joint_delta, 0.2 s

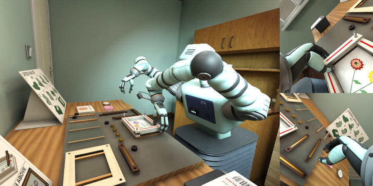R joints 149 105 -101 131 -117 90 -150, 487 -281 975, 0 0 -100, 100 0 0, 26, tips 13 20 104, 18 59 106, 3 59 105. L joints 141 32 -100 104 -112 131 -43, 453 39 868, 9 2 -100, 3 -100 -2, 34, tips 13 -16 104, 18 -63 105, 3 -62 105. Torso joints 86. Base. Camera 783 514 1131, -43 -88 -19, -90 43 5

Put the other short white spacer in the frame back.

R500500500500500499500499t500500500i500500500 L503498483461506497447491t501491499i500505500m500501500 B500500500
